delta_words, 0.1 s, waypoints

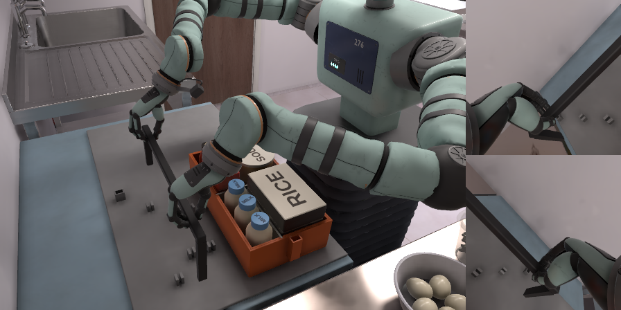R -188 448 688, -2 100 -1, -90 -2 -43, 10, tips 11 27 104, 14 49 105, 3 50 104. L -71 447 435, -1 100 -1, 90 2 43, 10, tips 13 -26 104, 19 -49 105, 4 -49 105. Base. Camera 649, 0 59 81, 100 0 0

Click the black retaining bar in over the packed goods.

R right 53 up 33 away 28 cw 1 tipright 1 close 10t505527488i503481491m501493497 L right 54 up 32 away 27 tipright 1 close 10t502475489i498516493m500510496 B500501500
